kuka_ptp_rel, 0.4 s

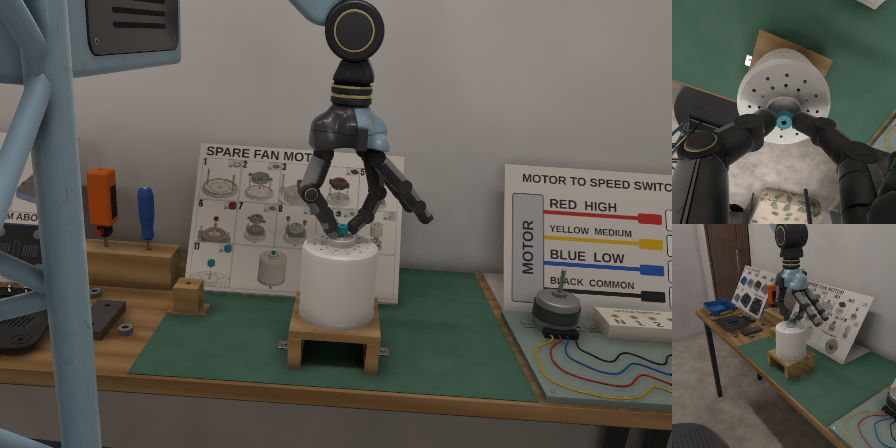R joints -18 69 -53 117 -95 -48 159, 564 -233 1009, -1 0 -100, 36 -93 0, 15, tips 0 -20 176, 30 124 157, 0 18 178, -30 124 157. Torso joints 797. Base. Camera -286 -278 1285, 95 6 -32, 9 -99 6

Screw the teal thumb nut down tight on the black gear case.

GRIP(0.0)
SET_thumb({thumb_x 0.0, thumb_y 2.9, thumb_z -1.6})
SET_index({index_x 0.0, index_y -9.1, index_z 7.0})
SET_middle({middle_x 0.0, middle_y -6.7, middle_z -2.5})
SET_ring({ring_x 0.0, ring_y -7.2, ring_z 6.2})
